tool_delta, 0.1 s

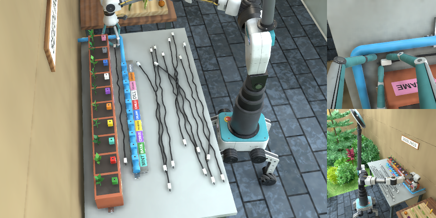R -279 1479 1658, 7 99 -10, -47 -5 -88, 26, tips 0 -19 199, 17 10 199, -18 8 199. Base. Camera 2294, 0 78 62, 100 0 0

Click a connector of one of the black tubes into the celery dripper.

R501502494500500499474t500514495i482489493m520491493 B500500500
